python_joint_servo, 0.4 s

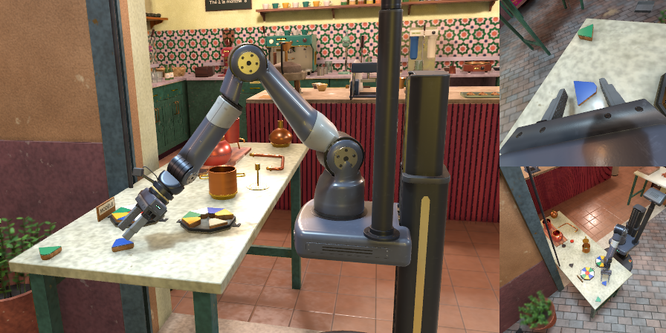R joints -21 49 93 -55 -17 -138, 604 267 849, 59 48 -64, 63 -78 0, 64. Torso joints 456. Base. Camera -37 1314 1337, 26 -93 -26, -97 -26 -3
arm.servo_j([-0.368, 0.850, 1.617, -0.955, -0.296, -2.410])
arm.gripper.move(0.064)
torso.move(0.456)
base.move(0.000, 0.000, 0.000)

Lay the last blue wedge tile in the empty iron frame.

arm.servo_j([-0.366, 0.921, 1.563, -0.942, -0.315, -2.437])
